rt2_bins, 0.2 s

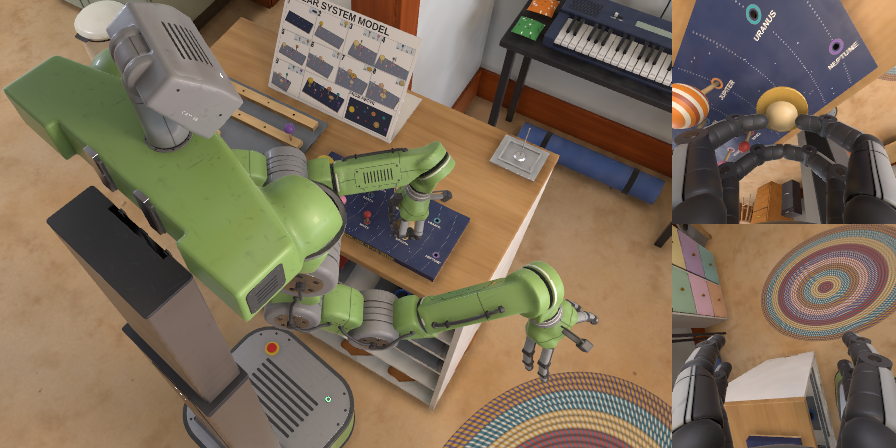R 378 -574 1076, 26 -33 -91, -96 6 -29, 126, tips 18 -74 147, 18 74 147, -18 74 147, -18 -74 147. L 443 -128 944, -16 15 -98, -62 -79 -2, 26, tips 19 18 131, 18 -24 131, -18 -6 131, -18 5 131. Base. Camera -215 -575 2260, 36 37 -85, 67 -74 -3

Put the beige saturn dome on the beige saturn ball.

0 128 128 128 128 128 128 0 128 128 128 128 128 128 128 128 128 128 128 128 128 129 127 128 128 128 232 128 128 128 128 128 128 128 128 128 128 128 128 128 128 128
